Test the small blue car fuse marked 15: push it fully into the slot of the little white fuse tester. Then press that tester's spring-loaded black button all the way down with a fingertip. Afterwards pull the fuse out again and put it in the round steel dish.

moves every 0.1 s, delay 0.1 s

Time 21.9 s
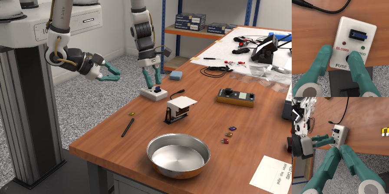C525 R481581465584547527490563423000e451479450 L510601495524593473426500433025e481476507

hold
L500502500
hold
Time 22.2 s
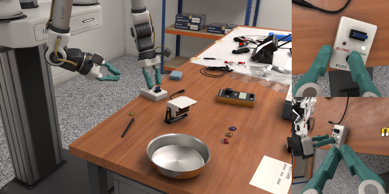C525 R481581465584547527490563423000e451479450 L510601495524593473426499433025e481477507

hold
R501500502500499500500
R508506510500497500500 L500498500
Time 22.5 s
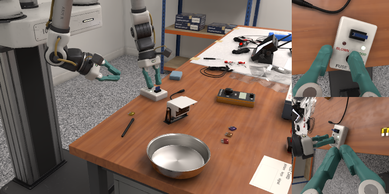C525 R481581465584547527490563423000e451479450 L510601495524593473426499433025e481477507

R516513520500493500500 L500494500501500500500
R524520530500490500500 L500491496502500501500
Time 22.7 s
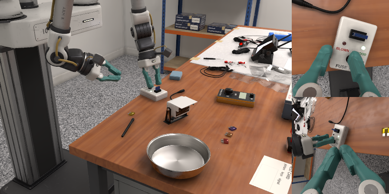C525 R484584468583547530493563422000e453481451 L511601495523593473425499433025e481476507

R528523536500488500500 L499491490503500501500
R530525539500487500500 L499493484503500502500
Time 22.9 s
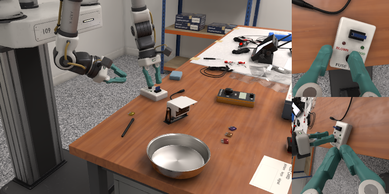C525 R488587473581547535498563422000e456486454 L511599494523594474426500433025e480474508

R530524538500488500500 L500496480504500503500
R526520531500491500500e509520512 L504500483503500503500
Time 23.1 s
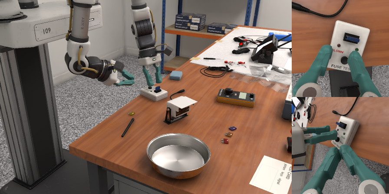C525 R494592481578547542505563422000e459490458 L510598491521595476426500433025e480473509

R522515522e506515508 L506503487
R517510514 L506504491
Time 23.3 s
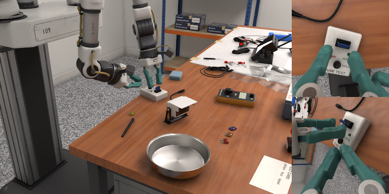C525 R500597487575546547509563423000e460494459 L512599487520596479426500433025e482474510

R514508510 L505503493
R508508506
